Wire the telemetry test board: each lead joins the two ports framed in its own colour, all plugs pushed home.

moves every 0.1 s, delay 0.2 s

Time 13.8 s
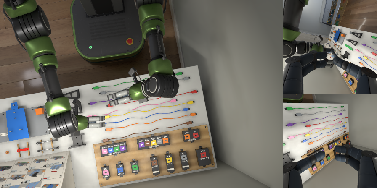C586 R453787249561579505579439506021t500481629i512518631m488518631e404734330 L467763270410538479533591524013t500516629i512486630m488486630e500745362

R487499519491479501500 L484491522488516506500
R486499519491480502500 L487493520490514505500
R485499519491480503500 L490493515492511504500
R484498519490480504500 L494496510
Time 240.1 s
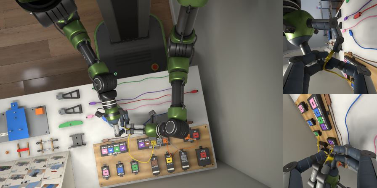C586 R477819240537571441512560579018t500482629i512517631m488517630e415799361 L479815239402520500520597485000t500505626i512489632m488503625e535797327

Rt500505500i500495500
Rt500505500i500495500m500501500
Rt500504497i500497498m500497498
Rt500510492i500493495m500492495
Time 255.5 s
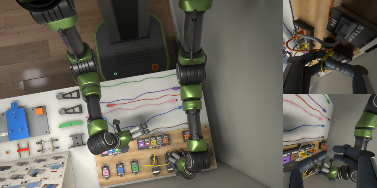C586 R501809239586543528532412535014t500484629i512515631m488515630e436797308 L527835202446584509540535415000t500499622i512484634m488506624e542781298

R500501499515503492500 L501506503501499500500t500505503i500513492m500490504
R500501499515502492500 L501505503501498500500t500515507i500503496m500482506
R500501500512502494500 L500503503500498500500t500516508i500502497m500482507
R500500501507501496500 Li500502497m500480508
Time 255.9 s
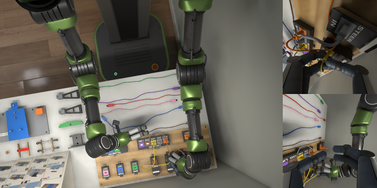C586 R501809239590532531526406522014t500484629i512515631m488515630e436797307 L527835202446584509541535416000t500501622i512485633m488504624e542780298

L500501503t500510505i500504497m500481508
L500500503m500485506
L501498502i500504497m500493502
L501495503500499501500m500501500
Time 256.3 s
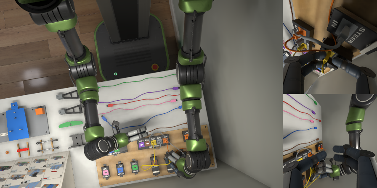C586 R501809238591525532522403513014t500484629i512515631m488515630e435796306 L527836202446584508542535416012t500514629i512484631m488485631e542781299

L502490504m500504498
L503483507i500502499
L505475510500500500500i500502500m500503499
L508467515500501499500i500500501
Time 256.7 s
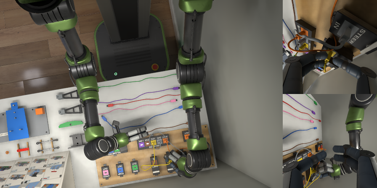C586 R501809238591525532522403513014t500484629i512515631m488515630e435796306 L527834203445583507543535417013t500515629i512487629m488484631e542782300

L510461520t500504500i500494502m500497500
L510466532499503497500m500496500
L509476544498504494500t500504500
L507485555497506492500
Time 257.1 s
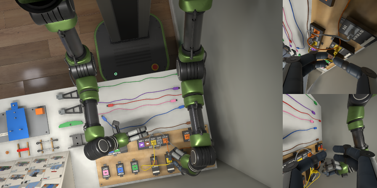C586 R501809239591525532522403513014t500484629i512515631m488515630e435796306 L530823208446584507543535416015t500517629i512486630m488485631e543784303

L506490561497506491500
L505494565497507491500
L505498566498507490500
L506502566498507490500
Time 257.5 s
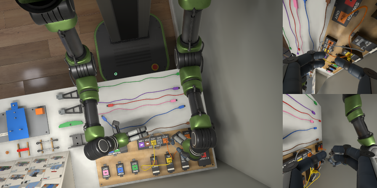C586 R501809239591525532522403513014t500484629i512515631m488515630e435796306 L532818226455589507540528413021t500520630i512482630m488482631e542792316

L506506566498507490500
L506509567497507490500
L506510568497507490500
L506510568497507490500
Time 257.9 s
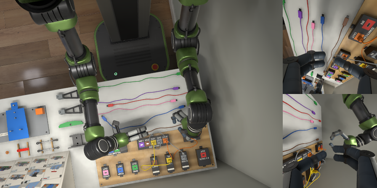C586 R501809239591525532522403513014t500484629i512515631m488515630e435796306 L535819248466594507536520409021t500520630i512482630m488482631e539800335

L505510568497507490500
L505511567497507490500
L505511567497507490500
L506511567497507490500
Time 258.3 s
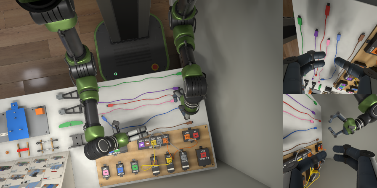C586 R501809239591525532522403513014t500484629i512515631m488515630e435796306 L537822270478597505531512406021t500520630i512482630m488482631e537803359

L506513565497507490500
L505521558497507490500
L504529549497507490500
L503532536497506492500
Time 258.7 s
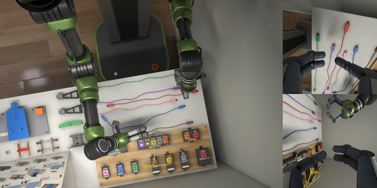C586 R501809239591525532522403513014t500484629i512515631m488515630e435796306 L539827293490599503524505403021t500520630i512482630m488482631e535798387

L502529524498504494500
L501520513
L500510506
hold
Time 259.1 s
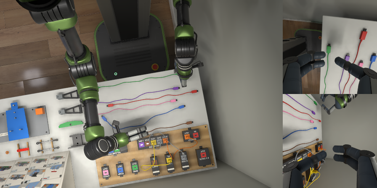C586 R501809239591525532522403513014t500484629i512515631m488515630e435796305 L540837304499600500518500402021t500520630i512482630m488482631e536789407

hold
hold
L502508502500499500500
L503517503500497500500
L504523503
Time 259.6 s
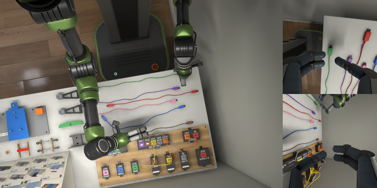C586 R501809239591525532522403513014t500484629i512515631m488515630e435796305 L540838305500600500518500402021t500520630i512482630m488482631e537788408

L503521502499497499500
L502518501
L500514501
L500508501
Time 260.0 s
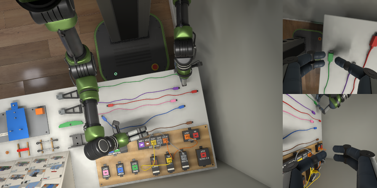C586 R501809239591525532522403513014t500484629i512515631m488515630e435796305 L541845306500600500521500402021t500520630i512482630m488482631e536788409

L500504501500500500500
hold
Lt500497501i500504500m500504500
Lt500496501i500505500m500505500
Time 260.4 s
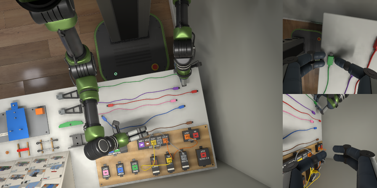C586 R501809239591525532522403513014t500484629i512515631m488515630e435796305 L541848305500600499522499402020t500519629i512482630m488482631e536787409

hold
Lt500496501i500505500m500505500
Lt500497501i500505500m500505500
Lt500501501i500505500m500505500
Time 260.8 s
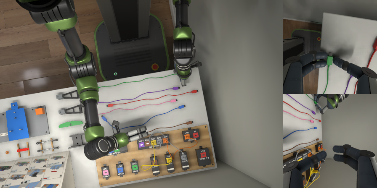C586 R501809239591525532522403513014t500484629i512515631m488515630e435796305 L541848305500600499522499402012t500515628i512486630m488486631e536788409

Lt500500501i500500499m500501499
Lt500498498i500501498m500501498
L500502501t500495498i500502498m500502498
hold
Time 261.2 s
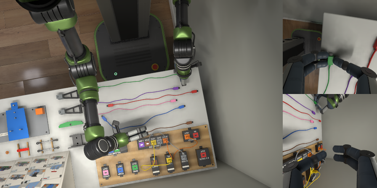C586 R501809239591525532522403513014t500484629i512515631m488515630e435796305 L541848305500600499522499402010t500515629i512488631m488488631e536787409

hold
Li500503499m500503499
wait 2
L500499502
L500496502
L499488501
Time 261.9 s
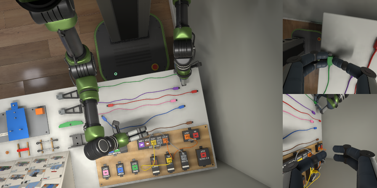C586 R501809239591525532522403513014t500484629i512515631m488515630e435796305 L541848305500600500522499402008t500514628i512488630m488488630e536788409

L499479498499499501500
L497471492496496503500t500498499m500502499
L494465485493493504500
L491462478490490506500
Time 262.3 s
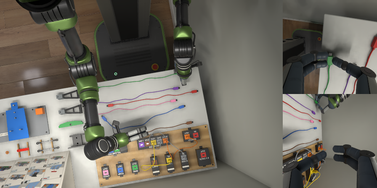C586 R501809239591525532522403513014t500484629i512515631m488515630e435796305 L541845305500600500522500402009t500514628i512488630m488488630e536788409

L490462472487488507500
L488465468486487509500
L487469465485486509500
L485476460485486509500
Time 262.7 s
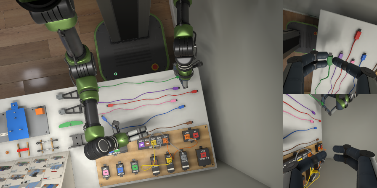C586 R501809239591525532522403513014t500484629i512515631m488515630e435796305 L539833298495599489532491406009t500514628i512488630m488488630e538789407

L484483457484485509500
L483488454484485509500
L482490452484485509500
L482491452484485509500
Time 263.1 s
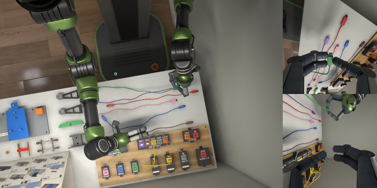C586 R501809239591525532522403513014t500484629i512515631m488515630e435796305 L535825287489596473546481413009t500514628i512488630m488488630e541793400

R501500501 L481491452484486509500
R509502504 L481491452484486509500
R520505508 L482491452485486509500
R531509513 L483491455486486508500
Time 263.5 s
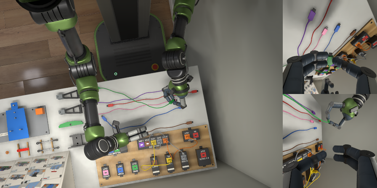C586 R501809239591525532522403513014t500484629i512515631m488515630e435796305 L528821268486586452565471429009t500514628i512488630m488488630e544797389

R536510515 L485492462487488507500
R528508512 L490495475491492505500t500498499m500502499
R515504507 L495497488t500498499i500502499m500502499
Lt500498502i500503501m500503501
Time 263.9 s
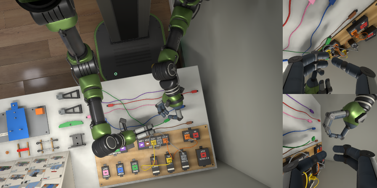C586 R509812242591525532522403514014t500484629i512515631m488515630e438797307 L523818252487576436578467446005t500512628i512490629m488489629e543800377

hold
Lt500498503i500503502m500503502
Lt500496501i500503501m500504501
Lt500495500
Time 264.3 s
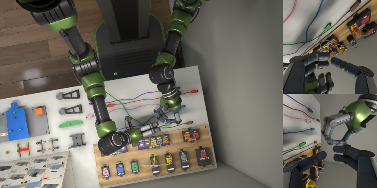C586 R513813243591525532522403513014t500484629i512515631m488515630e438797308 L522817248487572432580467450001t500510629i512493630m488492630e542801374

R498500500 L500500501t500501500i500499500m500499500
R489504497 L500502501503502499500t500513507i500488507m500488507
R479510493 L500504500506505497500t500531514i500472512m500467514
R469515490 L500507499511508495500t500541515i500456515m500460514
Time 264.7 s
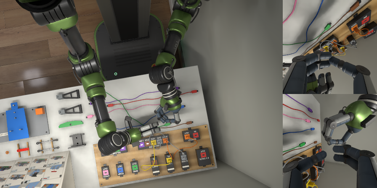C586 R513813243591525532522403513014t500484629i512515631m488515630e438797308 L522817248487573432580467450000t500506630i512495631m488495631e542801375

R465517488 L500509499514510494500t500533509i500463509m500467508
R473513491 L500510500516512493500t500522503i500475504m500478503
R485507495 L500510502517513493500
L500510503517513493500i500496500
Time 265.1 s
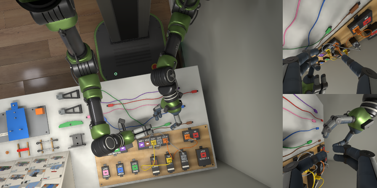C586 R505817240591525532522403513014t500484629i512515631m488515630e436797307 L522820248486580441574469441069t500544645i512457646m488458646e541802371

L501511504518513493500
L501511505518513493500m500499500
R499499501 L502511505518513493500
L501511505518513493500
